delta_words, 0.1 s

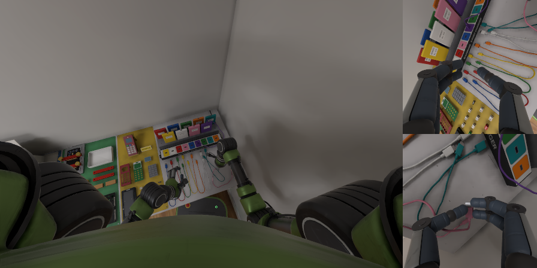R 111 884 295, 3 94 34, 26 -33 91, 5, tips 0 -12 130, 12 9 131, -12 11 131. L -115 780 183, 10 66 75, 52 60 -61, 26, tips 0 22 145, 12 -21 147, -12 -21 146. Base. Head 3 62. Camera 953, 0 88 47, 100 0 0

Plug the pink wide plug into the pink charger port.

R left 10 up 8 near 3 tipnear 3 cw 12 tipleft 2 close 5t500505497i500497498m500496499 L right 0 open 1t500500500i500499500m500501500 E500500
